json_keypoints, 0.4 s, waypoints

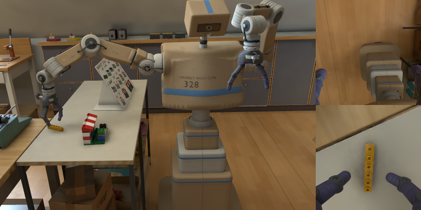R 151 -764 50, 1 0 -100, -90 43 0, 54, tips 0 -36 146, 0 35 146. L 388 128 293, 0 0 -100, 0 -100 0, 126, tips 0 75 146, 0 -74 147. Base. Camera 1483 -204 666, -93 -2 -38, -1 100 -3
{"right": {"points": [149.9, -764.7, 170.3, 184.0, -780.2, 50.4, 117.1, -748.1, 50.2], "thumb": [0.0, -35.6, 145.5], "index": [0.0, 35.1, 146.4]}, "left": {"points": [388.1, 128.3, 412.6, 387.9, 55.4, 292.5, 387.9, 201.5, 292.8], "thumb": [0.0, 74.6, 146.0], "index": [0.0, -74.0, 146.6]}, "base": [0.0, 0.0, 0.000]}

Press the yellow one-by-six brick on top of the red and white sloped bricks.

{"right": {"points": [149.0, -764.2, 162.2, 180.3, -778.5, 42.3, 118.7, -748.9, 42.1], "thumb": [0.0, -31.6, 145.5], "index": [0.0, 30.1, 146.4]}, "left": {"points": [387.9, 128.3, 412.7, 387.7, 55.4, 292.6, 387.7, 201.5, 292.8]}, "base": [-0.1, 0.1, 0.000]}
